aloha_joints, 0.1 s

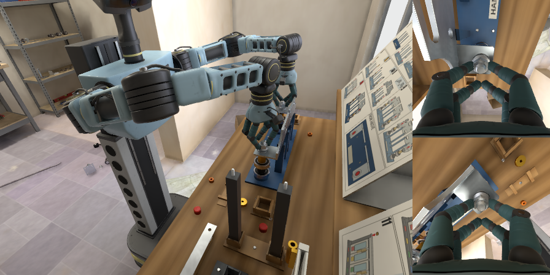R joints 109 11 -104 80 -70 84 18, 484 6 145, 0 0 -100, -68 -74 0, 19, tips 19 -17 131, 19 18 131, -19 7 127, -19 -6 127. L joints 100 59 -92 94 -85 96 -144, 500 311 146, 0 0 -100, -100 -2 0, 19, tips 19 17 131, 19 -18 131, -19 -7 127, -19 8 127. Torso joints 619. Base. Camera 616 -557 543, -42 73 -55, 89 44 -10
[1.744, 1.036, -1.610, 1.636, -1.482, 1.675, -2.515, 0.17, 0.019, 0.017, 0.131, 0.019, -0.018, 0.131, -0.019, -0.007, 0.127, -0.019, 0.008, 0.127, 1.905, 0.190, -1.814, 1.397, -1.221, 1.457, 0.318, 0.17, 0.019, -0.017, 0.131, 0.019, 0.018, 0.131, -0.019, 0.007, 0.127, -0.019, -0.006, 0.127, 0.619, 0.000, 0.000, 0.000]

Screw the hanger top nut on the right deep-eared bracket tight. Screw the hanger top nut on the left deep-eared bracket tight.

[1.744, 1.036, -1.609, 1.637, -1.481, 1.676, -2.462, 0.05, 0.019, 0.016, 0.131, 0.019, -0.017, 0.131, -0.019, -0.006, 0.127, -0.019, 0.007, 0.127, 1.902, 0.195, -1.809, 1.404, -1.225, 1.462, 0.261, 0.05, 0.020, -0.017, 0.131, 0.019, 0.017, 0.131, -0.019, 0.006, 0.127, -0.019, -0.005, 0.127, 0.619, 0.000, 0.000, 0.000]
